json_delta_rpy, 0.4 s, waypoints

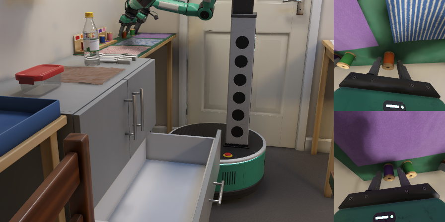R 593 -430 831, 47 0 -88, -1 100 0, 46. L 619 -247 826, 43 -17 -89, 37 93 0, 46. Base. Camera -172 2040 1127, 21 -92 -32, -98 -22 0

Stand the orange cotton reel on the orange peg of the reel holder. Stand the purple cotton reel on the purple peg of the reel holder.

{"right": {"position": {"x": 2.4, "y": 0.4, "z": -5.2}, "rotation": {"roll": 0.2, "pitch": -0.4, "yaw": -0.5}}, "left": {"position": {"x": 2.3, "y": -1.6, "z": -4.5}}}
